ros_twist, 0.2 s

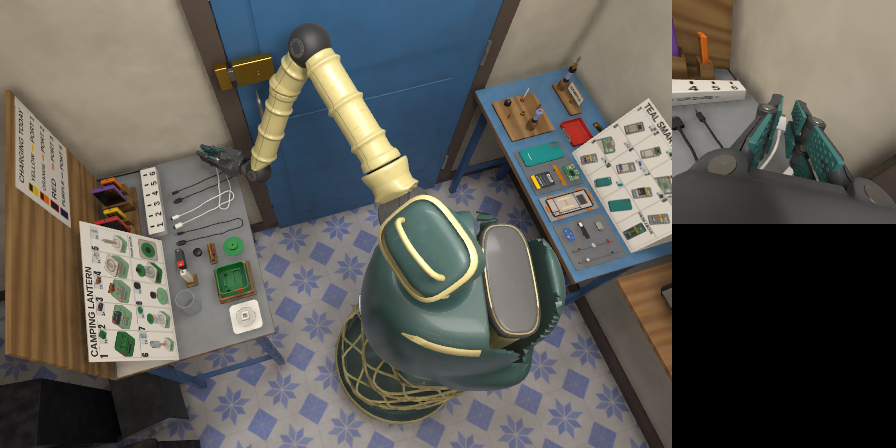R 728 -591 927, 88 -43 -19, -44 -90 3, 15. Base. Camera 252 319 2322, 1 -41 -91, -100 1 -1

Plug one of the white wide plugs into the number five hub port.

twist: {linear: {x: 0.075, y: 0.024, z: 0.036}, angular: {x: -0.61, y: 0.53, z: 0.82}}
gripper: {position: 0.000}
cmd_vel: {linear: {x: 0.000, y: 0.000}, angular: {z: 0.00}}
